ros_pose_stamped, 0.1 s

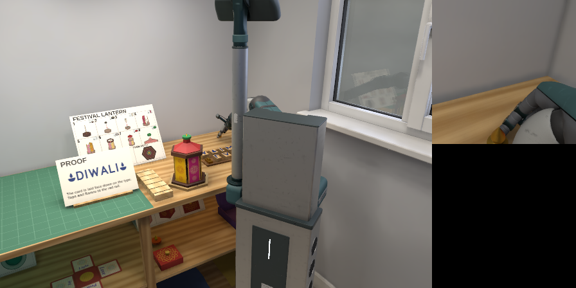R 587 646 35, -8 59 -81, 98 20 5, 10, tips 16 29 124, 15 64 125, 6 44 65. Base. Camera -1044 -347 729, 79 49 -37, 53 -85 -1
pose: {position: {x: 0.5867, y: 0.6457, z: 0.0346}, orientation: {x: -0.595, y: -0.741, z: -0.213, w: 0.227}}
gripper: {position: 0.0101}
thumb: {thumb_x: 0.0158, thumb_y: 0.0290, thumb_z: 0.1242}
index: {index_x: 0.0151, index_y: 0.0640, index_z: 0.1249}
middle: {middle_x: 0.0062, middle_y: 0.0443, middle_z: 0.0649}
base: {forward: 0.0000, left: 0.0000, turn_left: 0.000}

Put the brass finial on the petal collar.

pose: {position: {x: 0.5380, y: 0.6499, z: 0.0566}, orientation: {x: -0.576, y: -0.756, z: -0.209, w: 0.230}}
gripper: {position: 0.0000}
thumb: {thumb_x: 0.0160, thumb_y: 0.0356, thumb_z: 0.1227}
index: {index_x: 0.0161, index_y: 0.0574, index_z: 0.1234}
middle: {middle_x: 0.0061, middle_y: 0.0452, middle_z: 0.0635}
base: {forward: 0.0002, left: 0.0000, turn_left: 0.000}
